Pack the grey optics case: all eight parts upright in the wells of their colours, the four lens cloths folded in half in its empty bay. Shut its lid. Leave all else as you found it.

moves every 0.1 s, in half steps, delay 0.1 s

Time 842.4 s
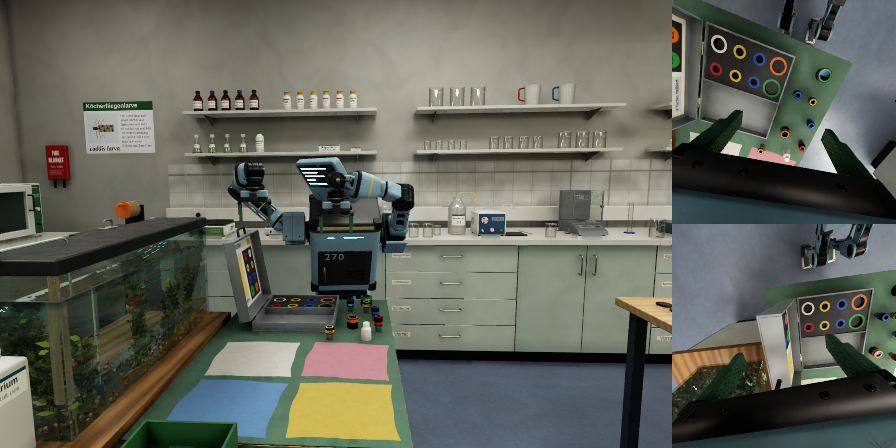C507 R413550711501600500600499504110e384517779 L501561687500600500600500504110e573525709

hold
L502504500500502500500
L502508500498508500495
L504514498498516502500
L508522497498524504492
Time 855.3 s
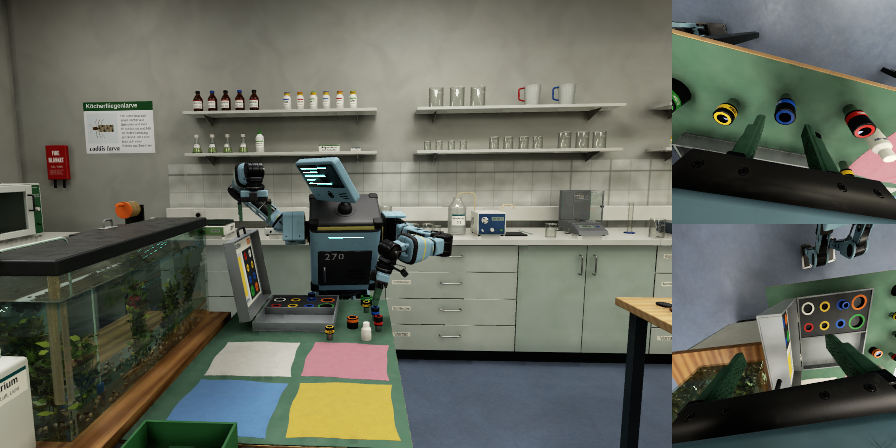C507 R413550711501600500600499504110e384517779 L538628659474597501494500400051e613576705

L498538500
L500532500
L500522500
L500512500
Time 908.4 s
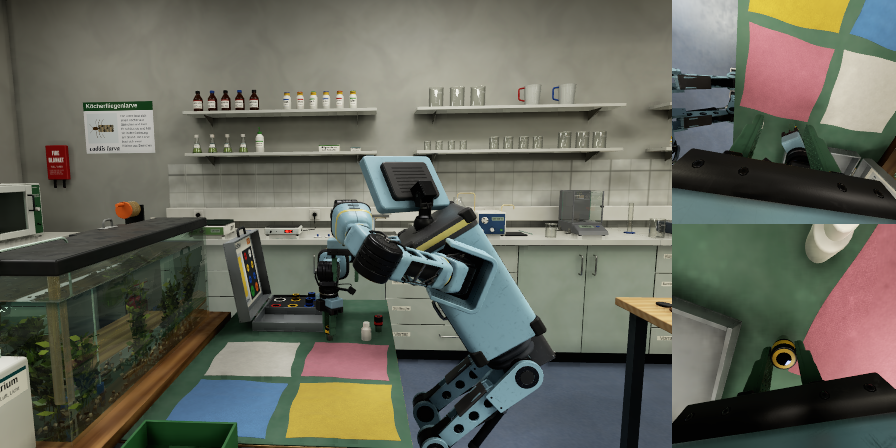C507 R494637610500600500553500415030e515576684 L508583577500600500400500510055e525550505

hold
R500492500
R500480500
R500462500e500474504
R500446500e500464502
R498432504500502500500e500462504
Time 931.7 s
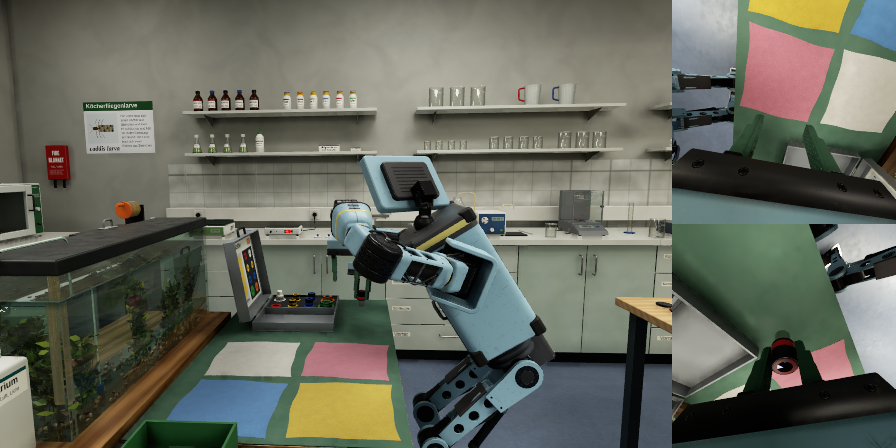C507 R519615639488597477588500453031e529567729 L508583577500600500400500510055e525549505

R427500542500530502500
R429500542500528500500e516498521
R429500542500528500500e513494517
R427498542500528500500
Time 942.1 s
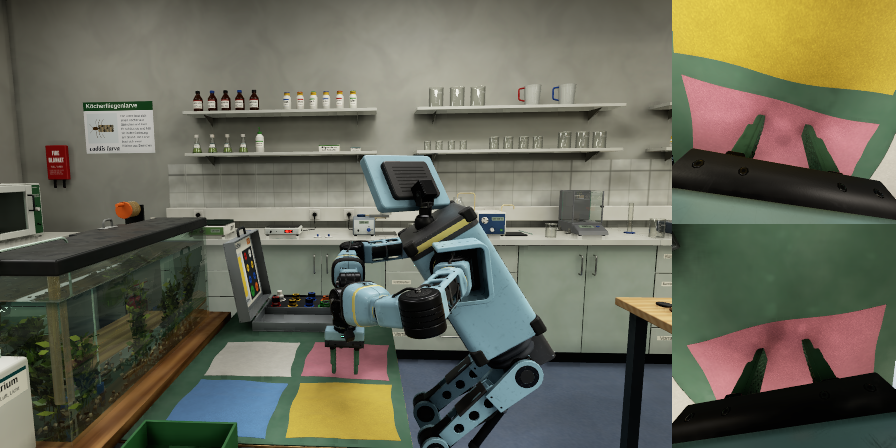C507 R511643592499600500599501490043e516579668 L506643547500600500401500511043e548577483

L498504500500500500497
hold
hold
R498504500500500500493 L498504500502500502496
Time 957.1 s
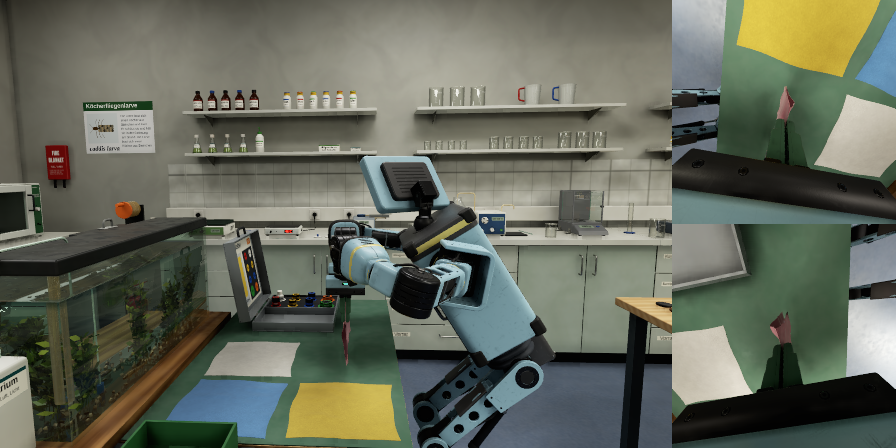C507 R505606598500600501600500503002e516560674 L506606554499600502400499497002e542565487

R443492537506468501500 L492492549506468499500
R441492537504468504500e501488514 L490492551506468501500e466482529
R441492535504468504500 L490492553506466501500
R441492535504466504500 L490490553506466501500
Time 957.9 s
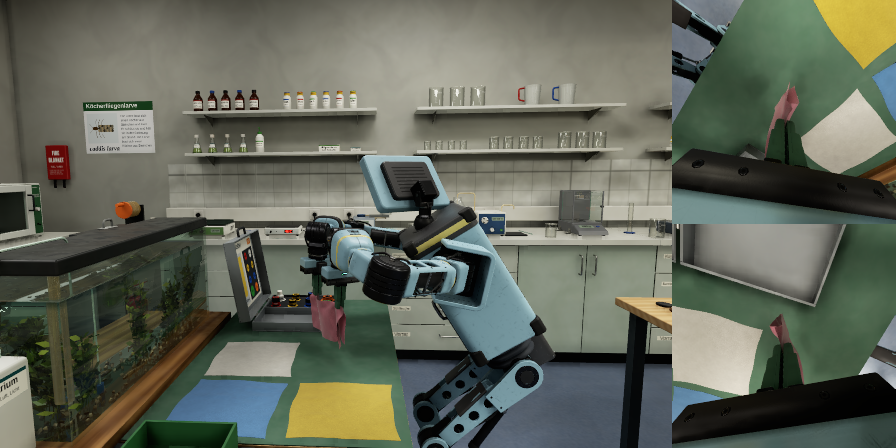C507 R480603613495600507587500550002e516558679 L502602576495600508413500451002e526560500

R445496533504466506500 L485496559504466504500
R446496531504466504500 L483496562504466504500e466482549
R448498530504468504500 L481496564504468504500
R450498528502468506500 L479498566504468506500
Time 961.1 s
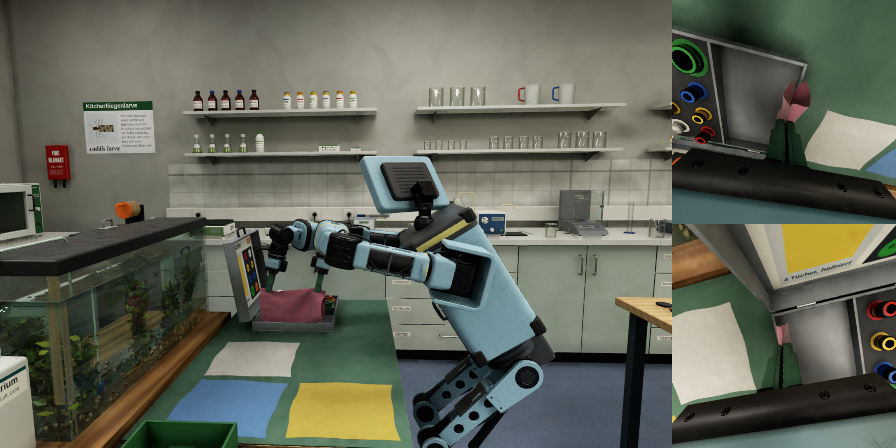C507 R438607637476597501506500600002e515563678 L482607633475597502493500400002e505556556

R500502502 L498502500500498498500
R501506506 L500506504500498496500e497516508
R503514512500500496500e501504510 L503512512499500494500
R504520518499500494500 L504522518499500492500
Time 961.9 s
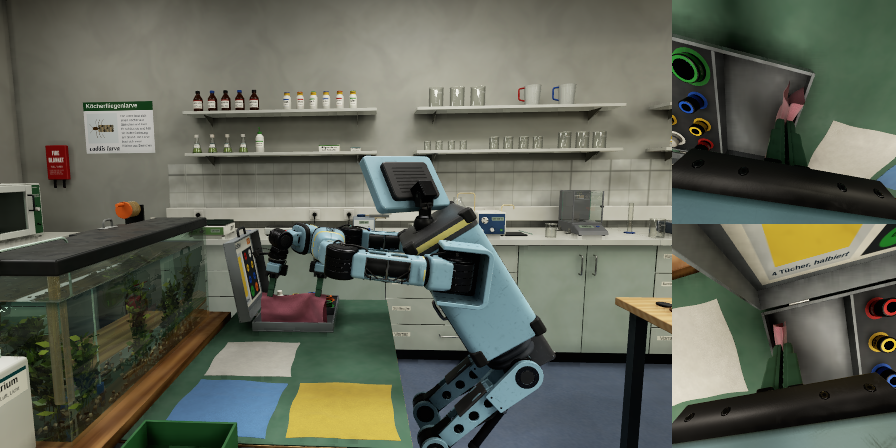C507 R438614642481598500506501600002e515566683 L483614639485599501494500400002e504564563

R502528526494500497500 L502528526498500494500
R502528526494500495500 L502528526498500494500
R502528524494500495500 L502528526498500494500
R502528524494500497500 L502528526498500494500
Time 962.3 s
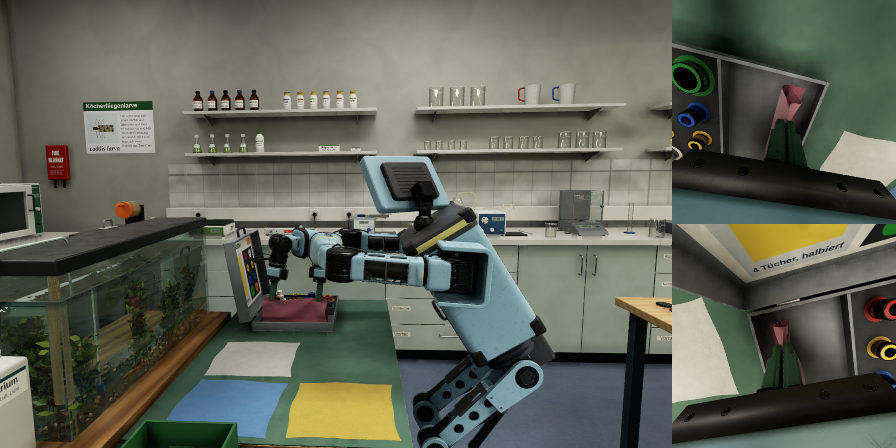C507 R439620648485599495506506600002e515570689 L483620644491600499494498400002e504568571

R500526526494500499500 L502528526498500496500
R500528526492500497500 L502528526500500496500
R502528526492500497500 L502528526500500498500
R502526526494500499500 L500528526498500498500
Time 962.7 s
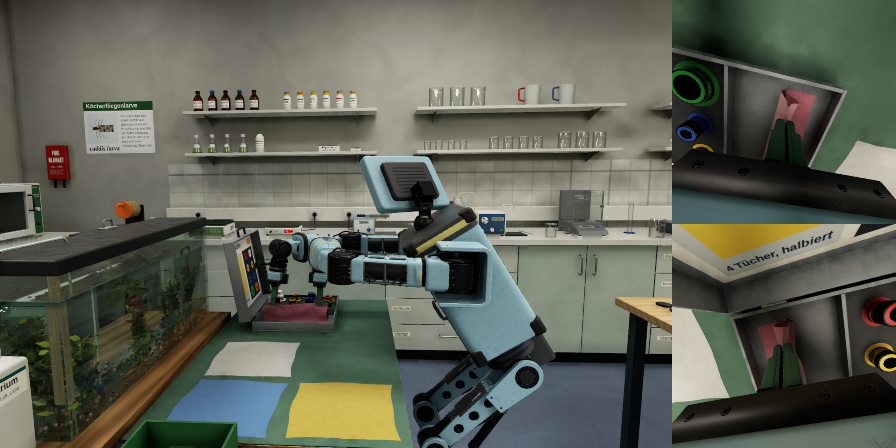C507 R439626654487599489506511599002e516574695 L484626650494600497494497400002e506572577

R502526528494500501500 L502526526
R500526528494500501500 L502526526498500500500
R502528528494500499500 L502526526
R502526528494500499500e506510524 L502528528498500500500
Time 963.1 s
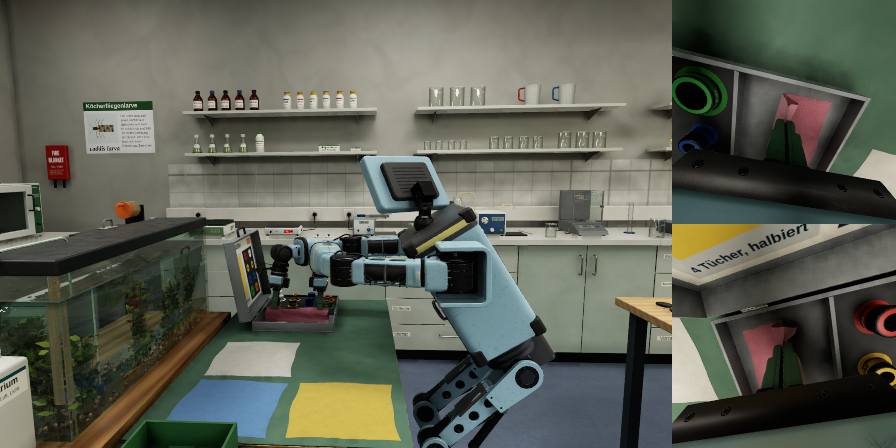C507 R440632660487598485506516599002e517579701 L484632656495600496493495400002e508575585

R500526526494500501500 L502526526
R500522524494500501500 L502522524498500502500
R501520516 L502518518
R501512512498500500500 L501512512498500500500
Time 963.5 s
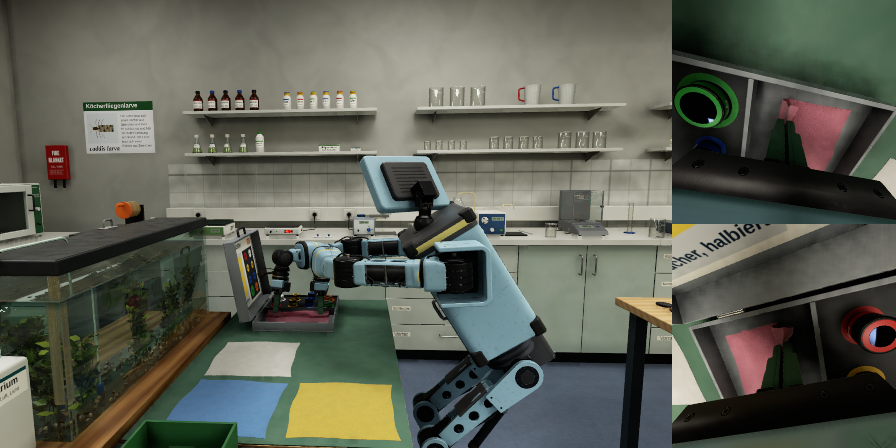C507 R440638665488597481506520598002e518581705 L485637661494600494493494400002e511578591

R501506506 L499506506
R500502502
hold
hold
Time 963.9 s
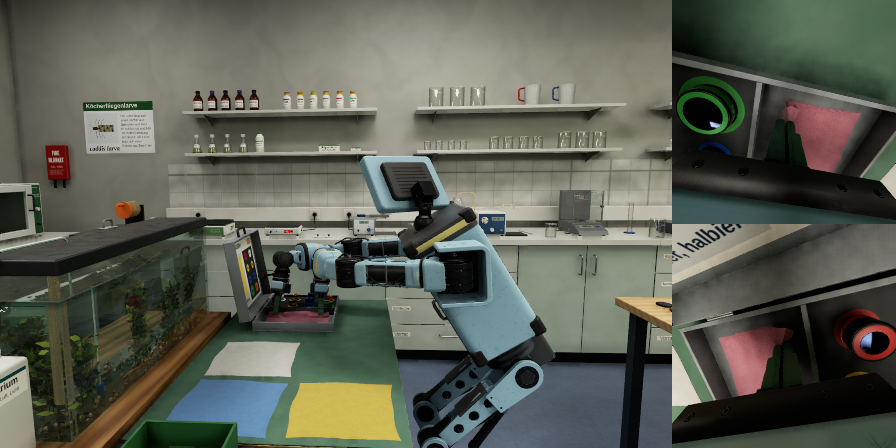C507 R440639666488597480506521598002e519581706 L485639663494600494493493400002e512578593

R502500504 L502500506506498501500
R505500508 L505500510512498503500
R503500510 L503498512514500501500
R501500510500500500512 L501498510512500499512
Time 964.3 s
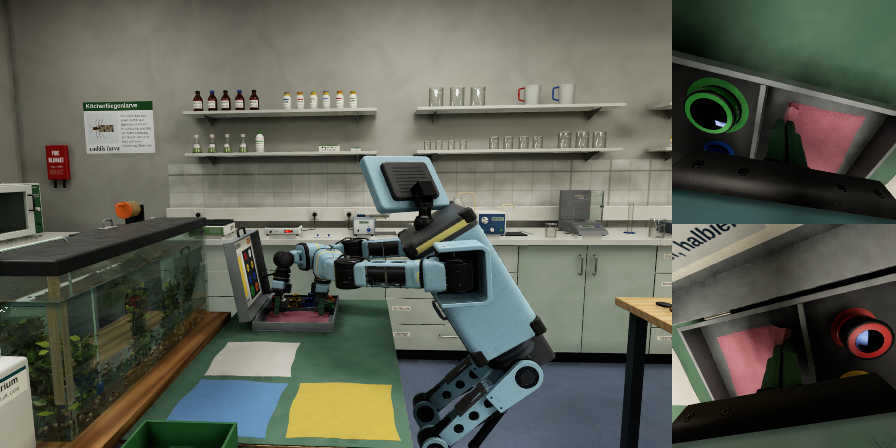C507 R441639668488597480506521598002e519582707 L485638664493600501494500400002e510579590

R501500508 L501498506508500499500
hold
hold
R500498500
R500490502 L500492502502500500500
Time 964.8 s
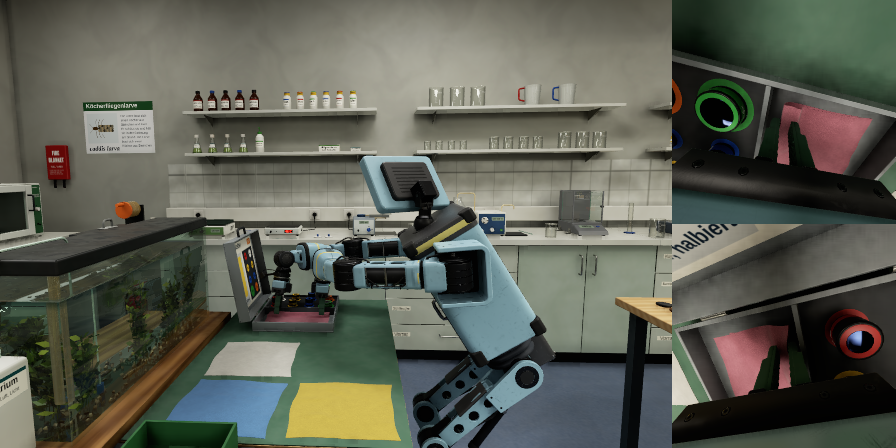C507 R441639669488597480506521598014e519582708 L485638665493600504494504400014e510579589

R500480504500500500504 L500482504504500500504
R500470504 L501472506504500500500
R500466504500500500504 L500466504504500500503
R502466496502500502500 L501466494502502502500
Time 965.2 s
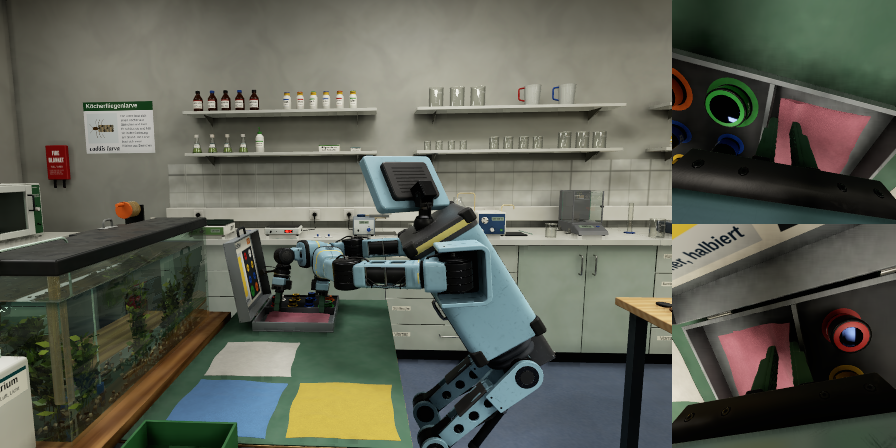C507 R441634669488597480506521598021e519579709 L485634666493600507494506400021e509577588

R505468486504502504504 L502468482500502504505
R506466479506502505500 L504464476499502506500
R506462477508504505504 L506460471499502506504
R506460475508504505500e500472496 L506460471499502506500
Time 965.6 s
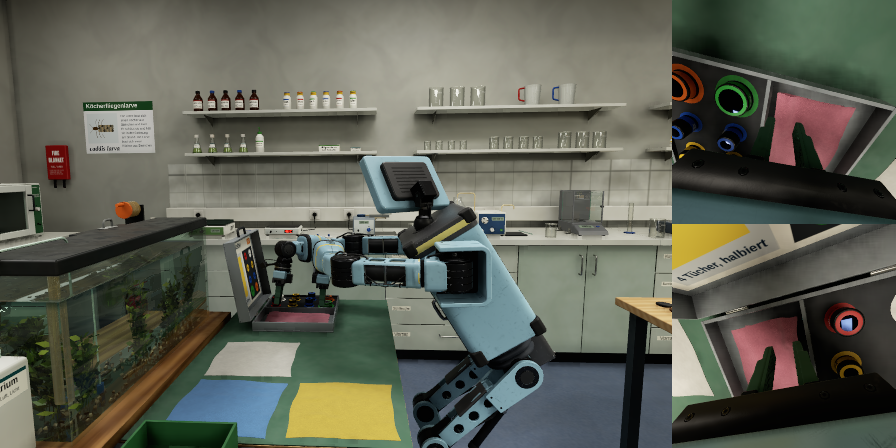C507 R442626666484597484507517598029e519575709 L486626662490599507492506401030e507573582

R506460473508504505504e499468494 L506460471497502506503
R504462478506502505500 L504462474
R504468482504502506500 L504470478498502504500
R503478486504502504500 L503478484
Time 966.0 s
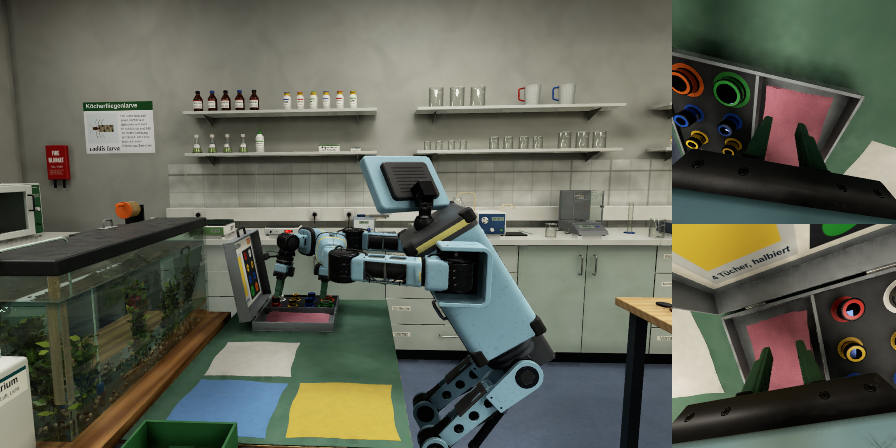C507 R443618661480597490509512599033e519569708 L487617656486599506491505401033e506568576

R501486490 L503488492
L500494496
hold
hold
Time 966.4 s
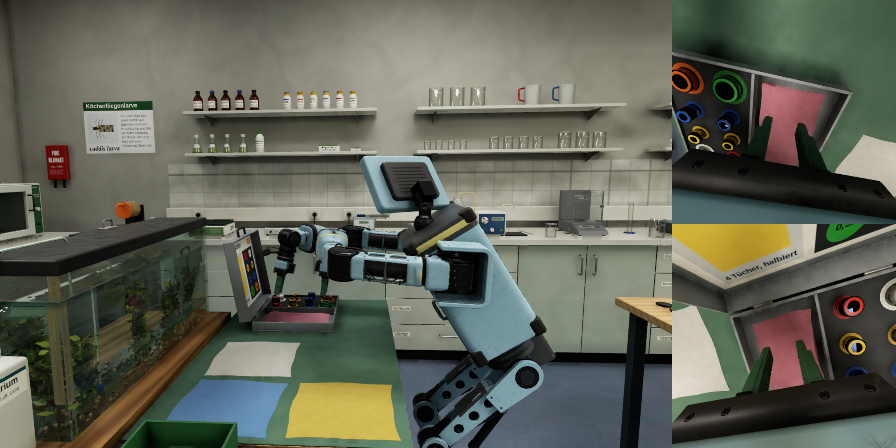C507 R443615659478597492509510599033e519568707 L488615654485599506490504401033e505567575

hold
R502498500500506500500 L499500494498504500500
R504498502502512498500 L499498486498510500503
R508494503502518496500 L496494472498520500500e495492468
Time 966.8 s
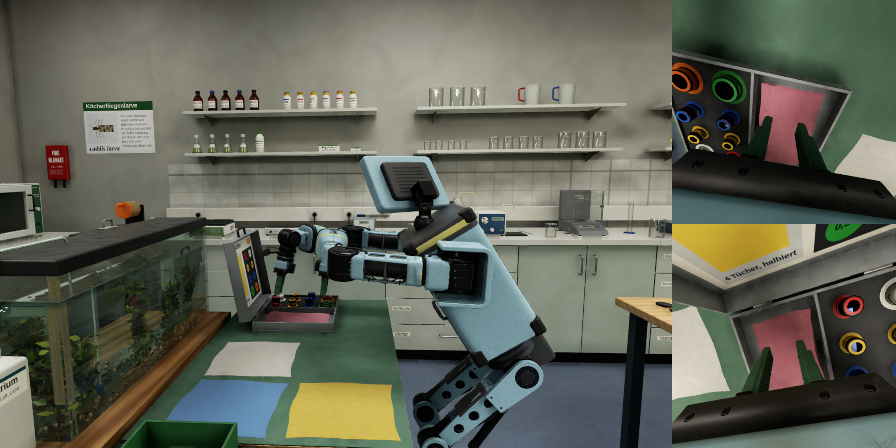C507 R443615660478597492512510599033e519568707 L488615654485599505488503401033e505567574

R510492501502526496503 L493492462498528500500e493492460
R510490501501530494500 L492490458498532500500e492498456
R512492503503532492500 L492490456498532498500e494498456
R510486503503534494500 L490486455498532498500
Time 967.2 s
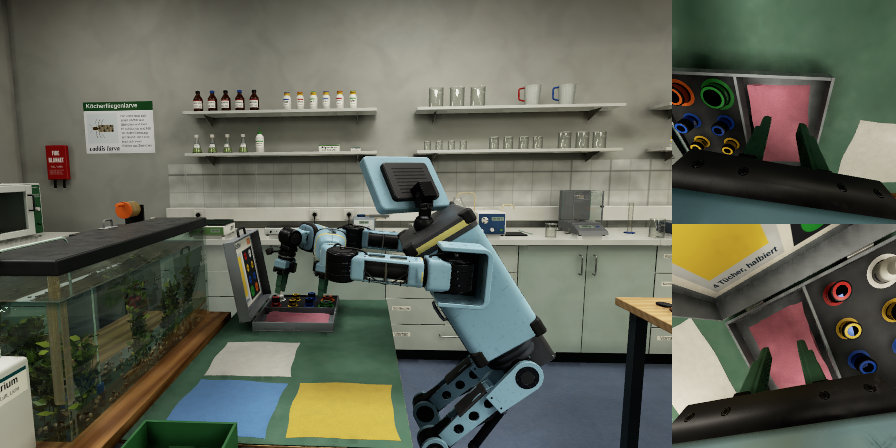C507 R445613660481598498532508594036e518566706 L486613645487599507467502406036e504566564

R512492501501534494500 L492492455498534498500
R512494501501532492500 L492492455496534498500
R512490503501532492500 L490490455496532498500
R514490501501532494500 L488492457498532498500
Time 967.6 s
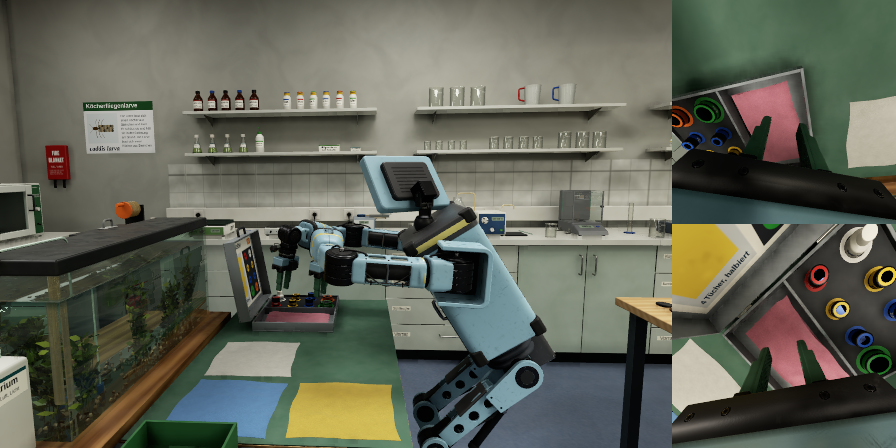C507 R448611660487599503555504583036e518564703 L484611635490599508444501417036e503566555

R512492499501532494500 L486494459498534498500
R512496495499532494500 L483494461496534498500
R511498493500534496500e499492492 L477496464496532500500
R513498493498534496500 L471498468496532500500
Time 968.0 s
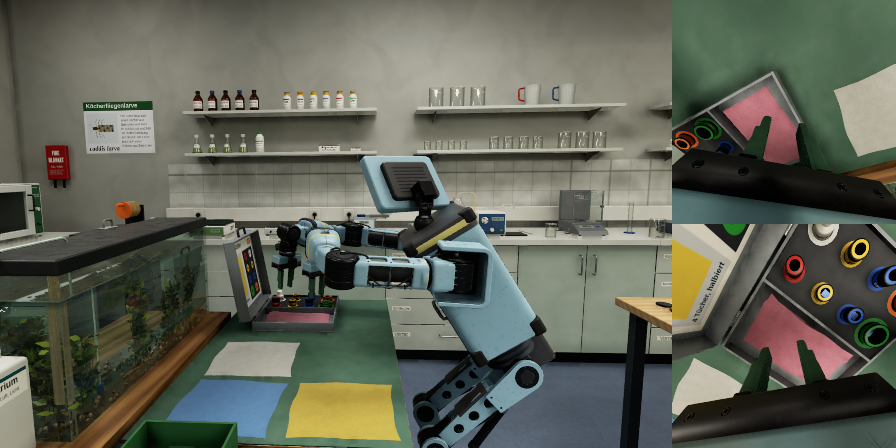C507 R451610660492599506574502567036e518563702 L481609626493599508425500434036e504567548

R511498491498532496500 L469500468496534498500
R511502491496532496500 L465502471496534498500
R511504489496534498500 L462504473496532498500e501492494
R511504489496534498500 L462504475496532498500e500492500
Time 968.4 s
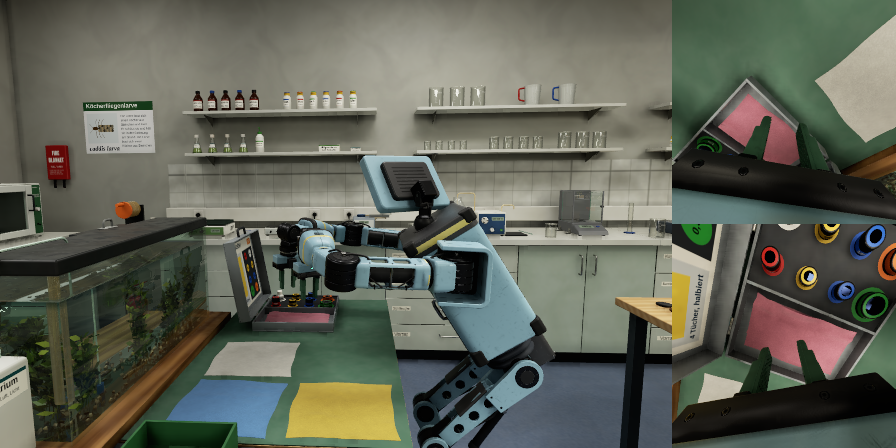C507 R453610658495600506589501546036e517563701 L474609620496600507411500455036e504566545

R513504487496532498500 L462502475496534500500
R511504487496532498500 L462504473496534500500
R511502487496532498500 L460504473496534500500
R511502487496532496500 L460504475494532501500
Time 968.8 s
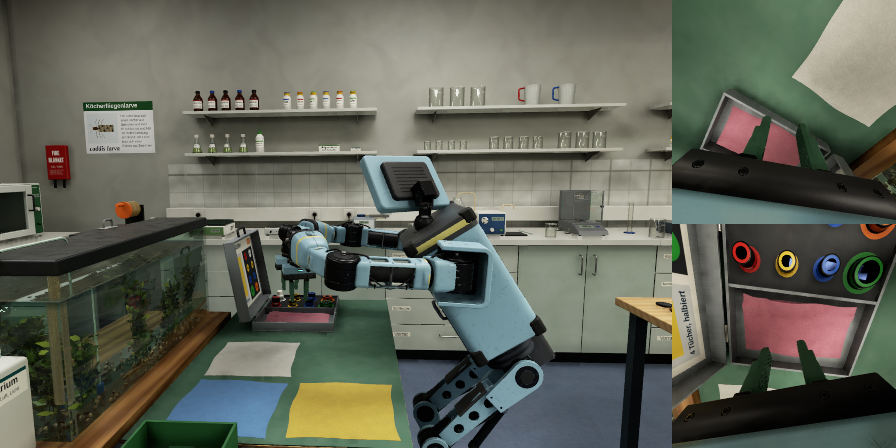C507 R456610655498600504598502521036e517565701 L465610614498600504402499479036e504566545

R511504487496532496500 L462504475494532501500
R509504489496530498500e500496502 L466502477496530500500
R509504489496526500500 L470502478498526498500
R505500494498518500500 L479502486498518500500
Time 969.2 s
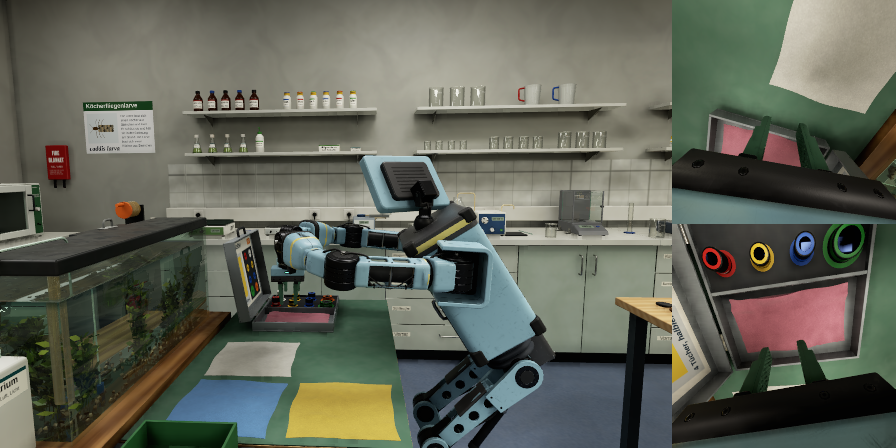C507 R458611653499600501600501498036e518565702 L457611609500600501400500502036e504566547

R504500498498510498500 L487502493498510500500
R502500498 L494500497
R500502500500502500500 L498500500500502500500
R500500500
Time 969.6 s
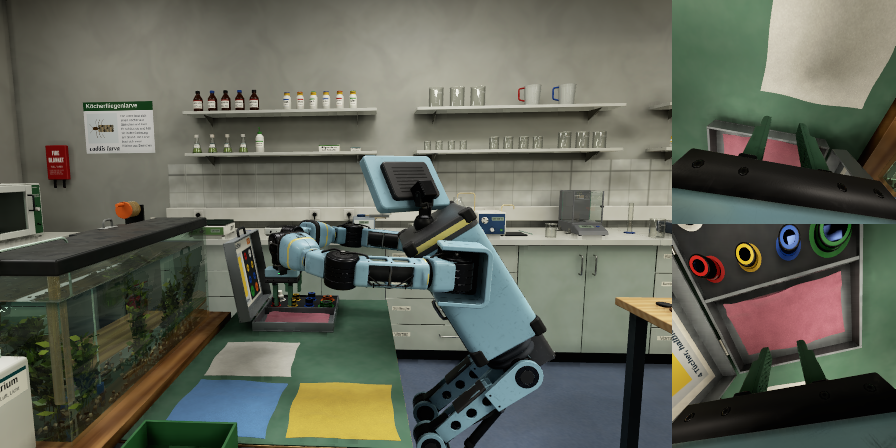C507 R459611652500600500600500491036e518565702 L455611607500600500400500509036e504566548

L500500500
hold
B501503500
B502508501
B503513501
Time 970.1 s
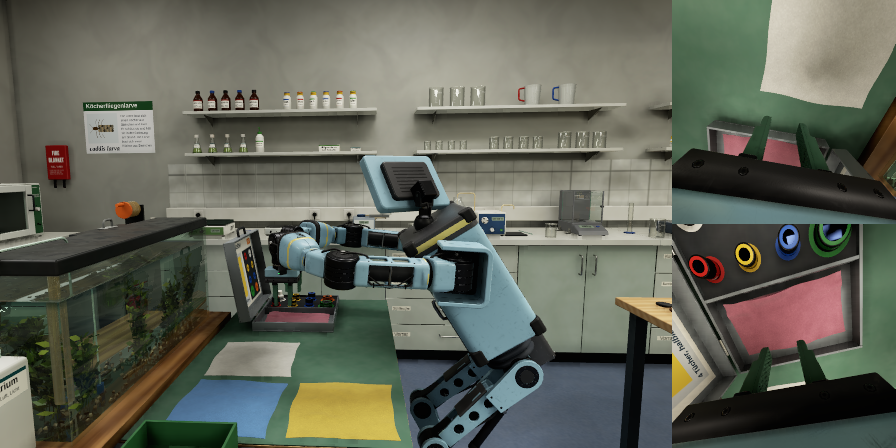C507 R459611651500600500600500491036e517565701 L454611606500600500400500510036e503566547

B504518502
B505523502
B506527502
B507531502
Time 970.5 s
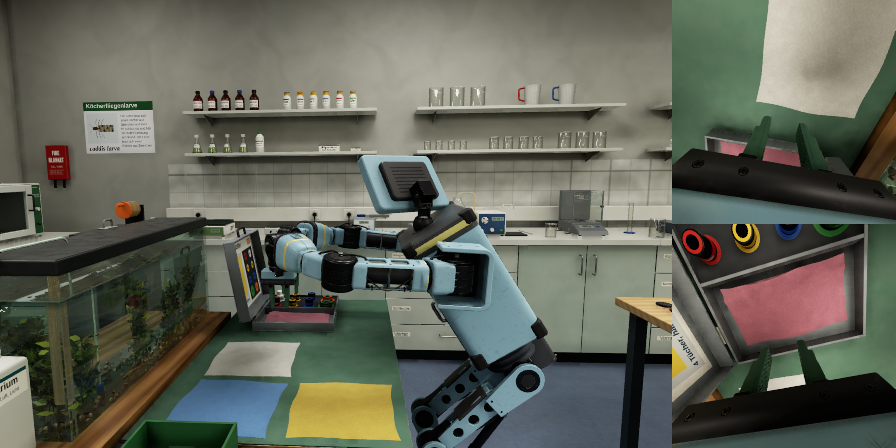C507 R456611642500600500600500491036e514565691 L452611597500600500400500509036e501566537

B507533503
B508534503
B508536503
B508536503
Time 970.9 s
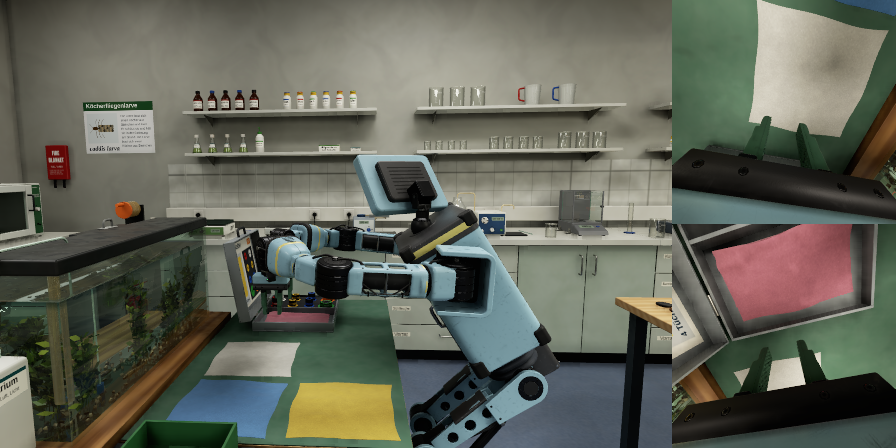C507 R451611626500600500600500492036e508565675 L447611581500600501400500508036e497566521

B508535503
R500500500 B508534503
B507531503
B506528503
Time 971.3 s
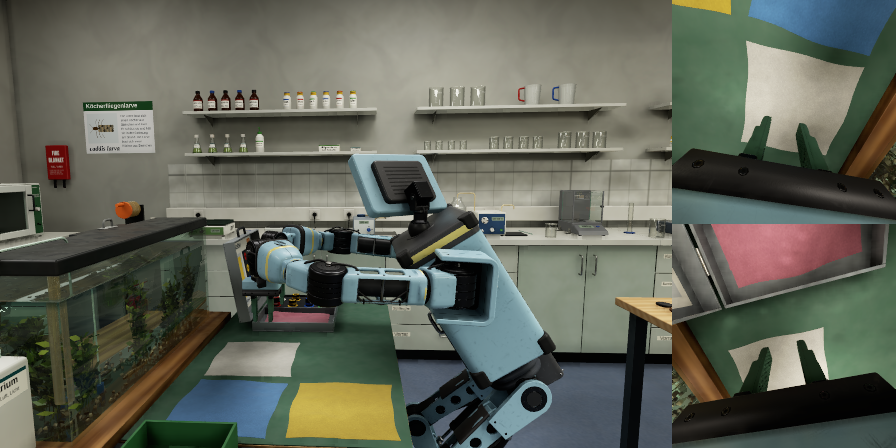C507 R446611609500600500600500493036e503565659 L443611564500600501400500507036e493566505

B505525502
B504521502
B504515502
B503510501
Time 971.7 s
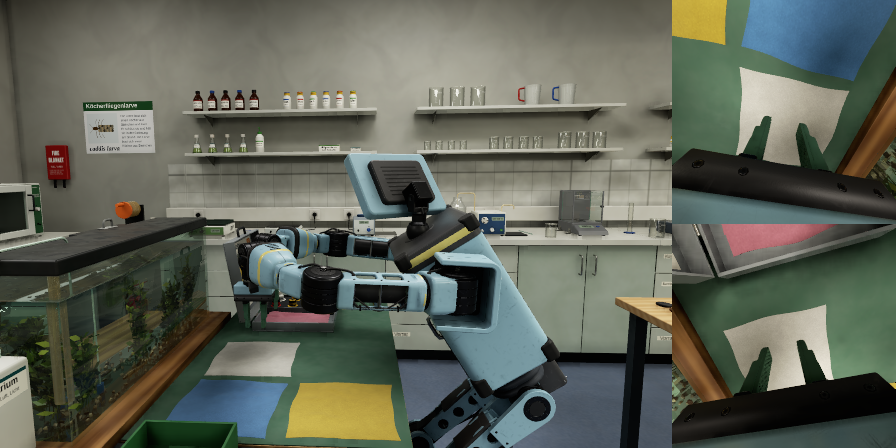C507 R443611598500600500600500494036e500565649 L440611553500600501400500507036e491566495

hold
hold
hold
hold
